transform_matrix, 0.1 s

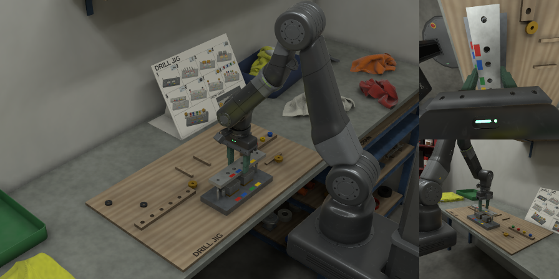R 445 13 117, 0 0 -100, 100 2 0, 50. Base. Camera -458 1136 1163, 56 -62 -55, -74 -68 0
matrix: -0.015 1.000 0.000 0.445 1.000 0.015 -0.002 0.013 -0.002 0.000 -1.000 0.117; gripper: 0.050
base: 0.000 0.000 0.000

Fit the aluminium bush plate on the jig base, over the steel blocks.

matrix: -0.007 1.000 -0.001 0.446 1.000 0.007 -0.002 0.014 -0.002 -0.001 -1.000 0.115; gripper: 0.040
